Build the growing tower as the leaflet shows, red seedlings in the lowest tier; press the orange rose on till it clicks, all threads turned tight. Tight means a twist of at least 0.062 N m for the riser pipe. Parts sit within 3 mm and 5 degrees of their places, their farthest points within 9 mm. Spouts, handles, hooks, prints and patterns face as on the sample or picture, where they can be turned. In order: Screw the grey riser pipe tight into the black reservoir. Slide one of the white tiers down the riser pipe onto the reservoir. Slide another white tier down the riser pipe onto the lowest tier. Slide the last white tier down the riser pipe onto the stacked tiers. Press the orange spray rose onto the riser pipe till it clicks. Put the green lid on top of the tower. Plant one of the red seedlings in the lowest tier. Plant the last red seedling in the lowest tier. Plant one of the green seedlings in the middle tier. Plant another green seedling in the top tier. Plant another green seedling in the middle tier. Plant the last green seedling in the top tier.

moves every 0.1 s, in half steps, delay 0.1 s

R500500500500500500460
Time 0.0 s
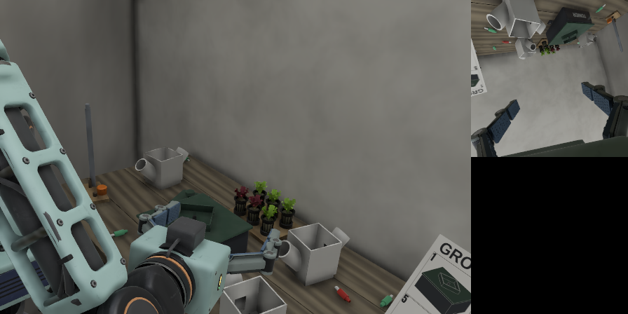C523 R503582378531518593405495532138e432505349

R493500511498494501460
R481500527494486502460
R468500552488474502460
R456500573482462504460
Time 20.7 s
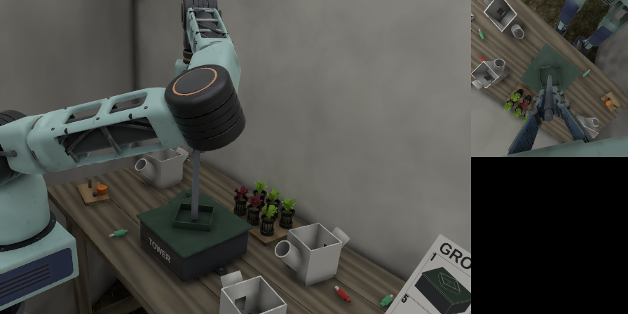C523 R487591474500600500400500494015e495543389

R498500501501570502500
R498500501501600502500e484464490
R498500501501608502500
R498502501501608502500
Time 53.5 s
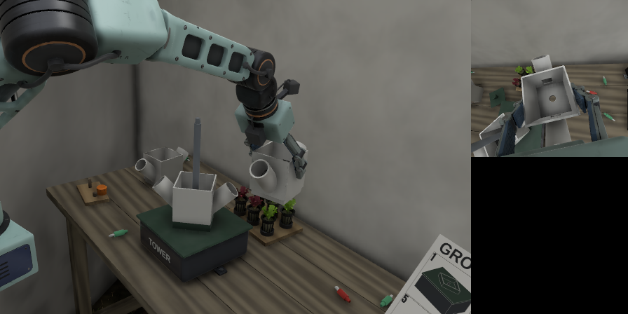C523 R530590461528584547586500449089e451515365

R439398513502466499500e483502474
R441398512502466499500e490504480
R443402512500466500500e495502491
R445406511500468500500
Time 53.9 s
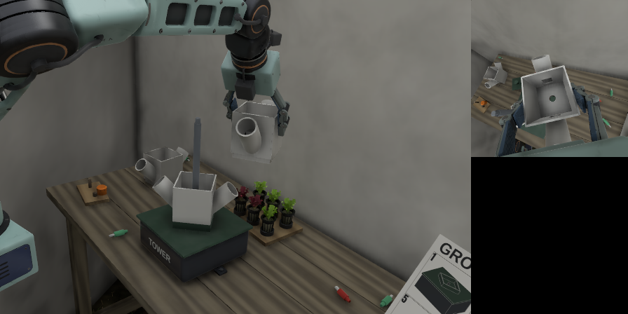C523 R517569464515584553596500473089e448515361

R451416511500472500500
R463436510502478499500
R473456507502484499500
R486478502
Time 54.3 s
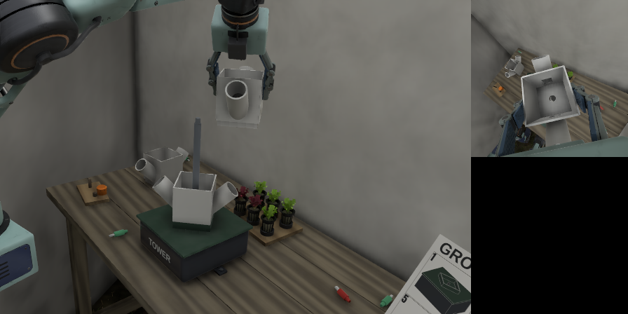C523 R509555465506584555599500489089e448513362

R496490501
hold
R500498500
hold
hold
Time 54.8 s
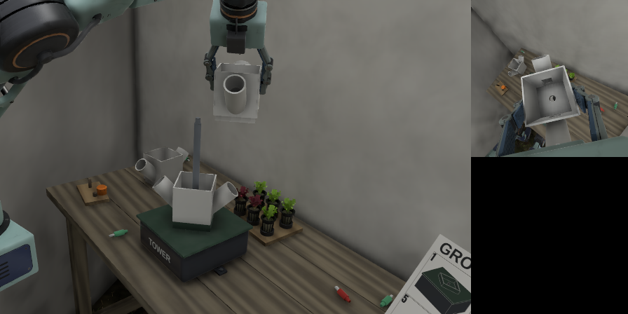C523 R508553466506583555600500490089e448513362

R481500506500498500500
R458502513501498502500
R438502522
R426506525503498501500e477490486
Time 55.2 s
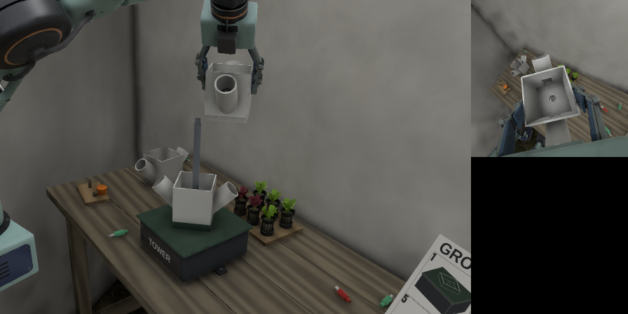C523 R500554468505583555600500491089e444511361

R428512523503496501500e481496485
R441516519e486496488
R464524511501498502500e494500494
R487530504
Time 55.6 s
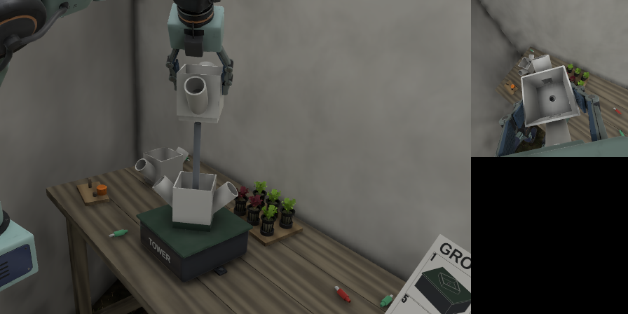C523 R487558473504583556600501492089e441510358

R499532498
R501526497
R499514498
hold
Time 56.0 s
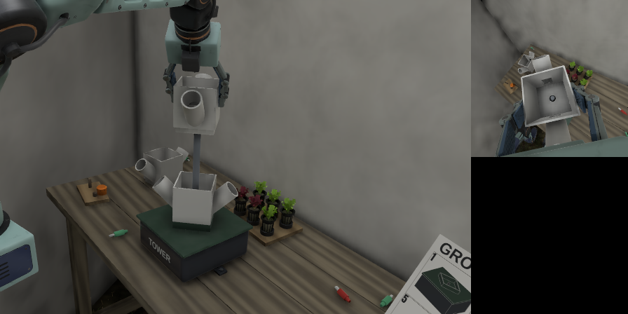C523 R487564473503582557600501493089e442512357

R500498500
hold
R500502500
R499516498
R499536498
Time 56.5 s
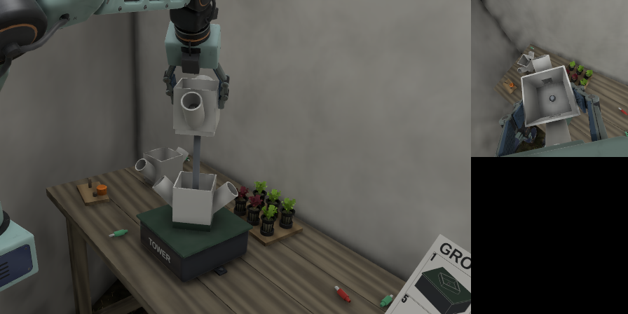C523 R487566473503583556600501493089e442512357

R501562497
R502580499
R499584498
R499580498
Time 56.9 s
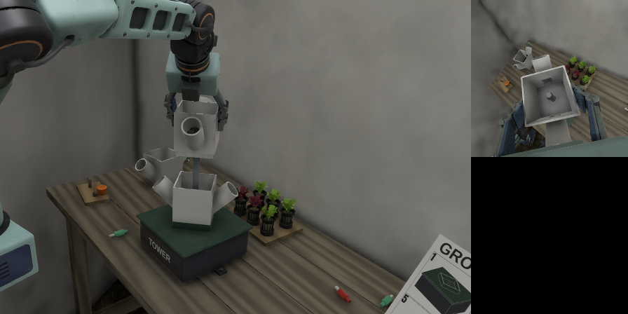C523 R487582473503582557600501493089e444515356

R499562498e516518499
R499544498e514514498
R499520498e506506500
R499504498
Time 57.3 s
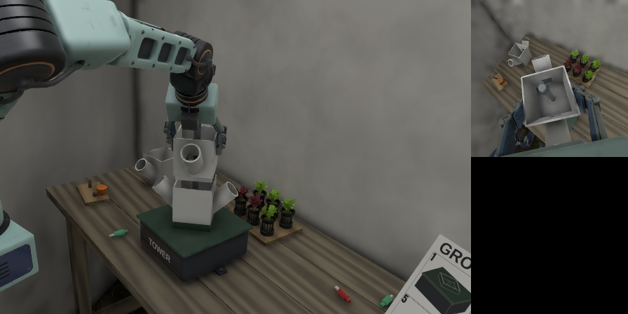C523 R487593473503583556600501493089e447518356

hold
hold
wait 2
R500508500
R498520501502502499500
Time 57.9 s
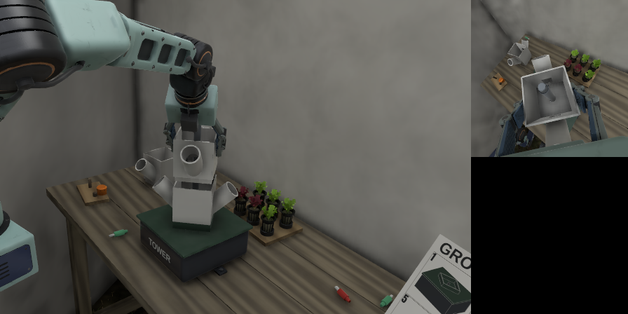C523 R487594473503583556600501493089e447518356

R498524501
R499520498
R499518498
R499516498
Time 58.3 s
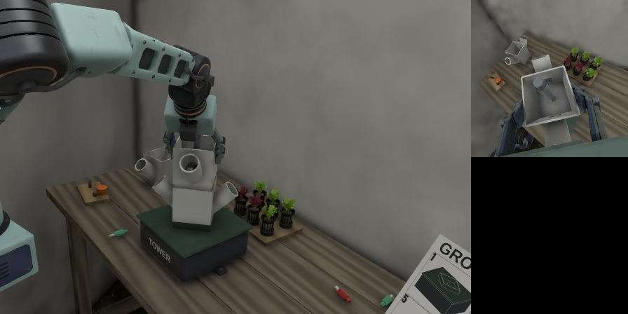C523 R487599473504582557600501492089e448519356

R500508500
hold
hold
R500502500500500500523
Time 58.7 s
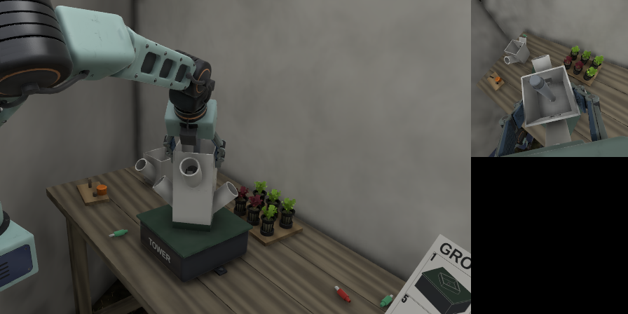C523 R487600473503582556600501492089e449519356

hold
hold
hold
hold
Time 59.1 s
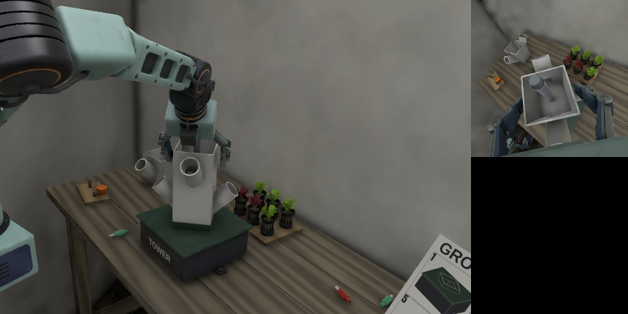C523 R487601473503582557600501492113e449519356

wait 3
R498482486
R497460476
R497442476500502500500
R498434492500504500500
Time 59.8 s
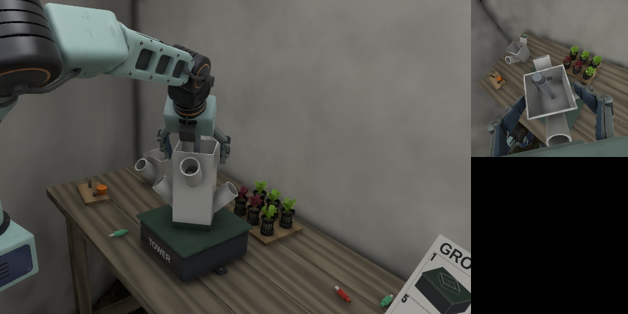C523 R487595469504582557600501492113e444518353

R499438536500508500500
R501450582500514500500
R500470605500516500500
R495484609500516500513e513450601
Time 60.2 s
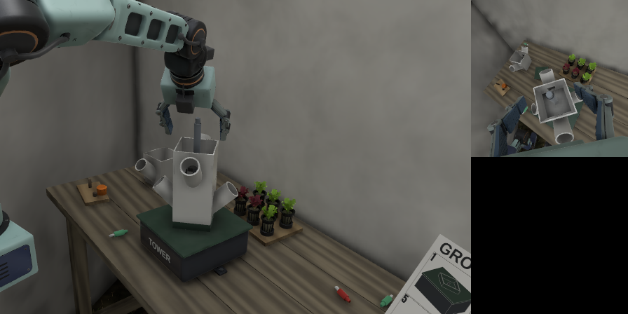C523 R487582480508582556599501484113e443507366

R490500608500516500500e508456604
R486516607502518499500e500458611
R479532601502518499500
R474542596502516499500
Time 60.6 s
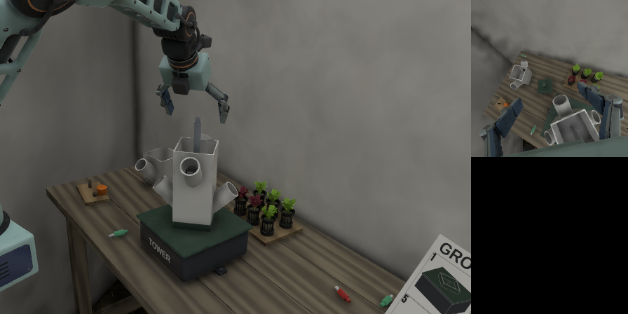C523 R484583504515583554596501471126e444498390

R470552591502516499500
R467558588502516499500
R465560580500516500500e477494612
R460564578500516500500e475504613
